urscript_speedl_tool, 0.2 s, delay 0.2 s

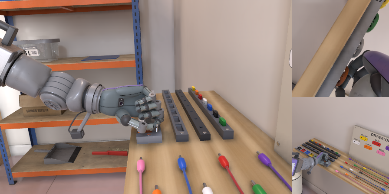R 18 182 413, 66 24 -71, 73 4 68, 0, tips 18 40 104, 20 53 103, 7 34 78, -8 30 71, -17 31 63. Base. Camera 212, -1 28 96, 100 5 0

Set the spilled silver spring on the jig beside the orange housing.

speedl(in_tool([0.000, 0.000, 0.000, 0.00, 0.00, 0.00]), a=5)
rq_move(255)
set_thumb([-0.003, -0.008, 0.004])
set_index([-0.001, 0.004, 0.006])
set_middle([0.000, 0.000, 0.000])
set_ring([0.000, 0.000, 0.000])
set_little([0.000, 0.000, 0.000])
set_base([0.000, 0.000, 0.00])
